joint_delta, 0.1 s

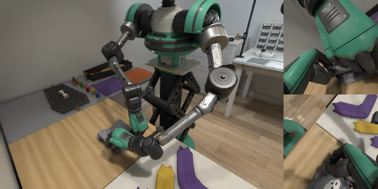R joints 67 -7 -90 62 66 -76 -19, 400 122 806, 0 -53 -85, 1 85 -53, 0, tips 15 45 122, 21 57 125, 3 54 124, -13 51 122, -27 53 109. L joints 49 39 -68 59 -33 57 73, 513 122 807, 9 -55 -83, -15 82 -56, 1, tips 17 -43 122, 21 -59 125, 4 -58 125, -12 -54 122, -28 -55 109. Torso joints 304. Base. Camera 767 576 1330, -59 -64 -50, -72 69 -5

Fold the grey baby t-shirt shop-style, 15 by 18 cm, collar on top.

R498488497485499499499501t502512495i499490497m500496498r500500500l500500500 L499497501493501503496499t501488495i499509497m500504498r500500500l500500500 B500500500
